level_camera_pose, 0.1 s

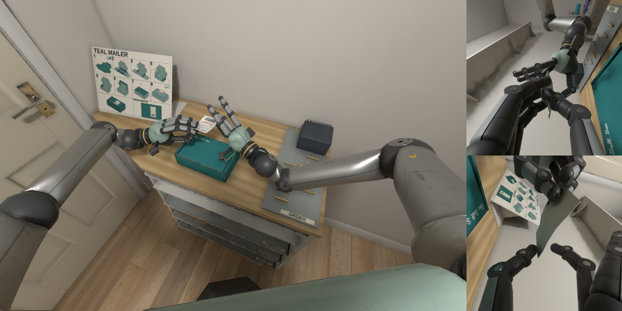R -56 421 514, -69 -21 70, -2 -95 -31, 20, tips 0 -20 145, 23 102 130, 0 18 147, -23 101 131. L -132 414 462, 98 -20 4, 20 98 -1, 0, tips 0 8 145, 23 2 145, 0 -7 147, -23 0 146. Base. Head -8 50. Camera 608, 0 77 64, 100 0 0
R486605379431479570498405469020t500500500i500500500m500500500r500500500 L467603365598480504520598499000t500500500i500500500m500500500r500500500 B500500500 E500500

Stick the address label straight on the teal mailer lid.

R486602378429471565489415449022t500498501r500503498 L467601365598480503520598499000t500491495m500507497r500502499
